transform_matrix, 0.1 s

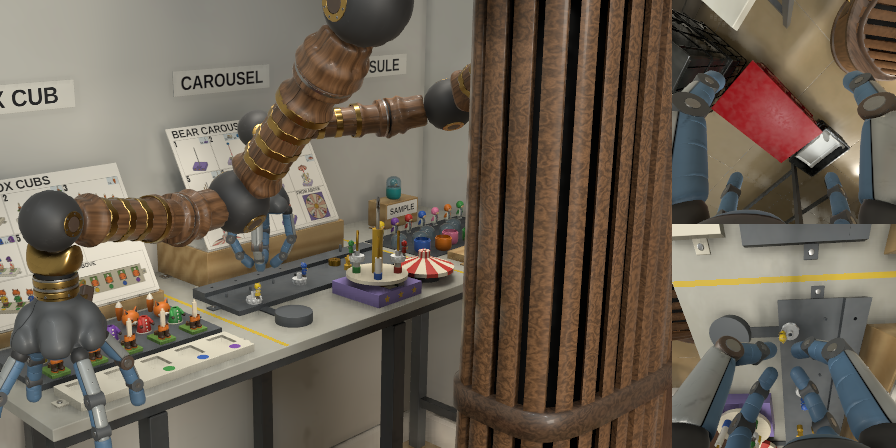R 661 15 908, -1 -1 -100, 73 -69 0, 34, tips 0 -27 179, 26 0 179, 0 26 179, -26 0 178. L 249 654 900, 0 0 -100, 0 -100 0, 195, tips 0 110 179, 110 0 179, 0 -110 179, -110 0 179. Base. Camera -886 1140 1487, 73 -63 -25, -65 -76 0
right matrix: 0.687 0.726 -0.015 0.661 0.726 -0.687 -0.011 0.015 -0.018 -0.003 -1.000 0.908; gripper: 0.034; thumb: 0.000 -0.027 0.179; index: 0.026 0.000 0.179; middle: 0.000 0.026 0.179; ring: -0.026 0.000 0.178
left matrix: 1.000 0.000 -0.002 0.249 0.000 -1.000 0.001 0.654 -0.002 -0.001 -1.000 0.900; gripper: 0.195; thumb: 0.000 0.110 0.179; index: 0.110 0.000 0.179; middle: 0.000 -0.110 0.179; ring: -0.110 0.000 0.179
base: 0.000 0.000 0.000

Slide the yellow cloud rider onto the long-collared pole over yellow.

right matrix: 0.705 0.709 -0.002 0.664 0.709 -0.705 0.000 0.022 -0.001 -0.001 -1.000 0.900; ring: -0.027 0.000 0.178
left matrix: 1.000 0.000 -0.002 0.249 0.000 -1.000 0.002 0.654 -0.002 -0.002 -1.000 0.900
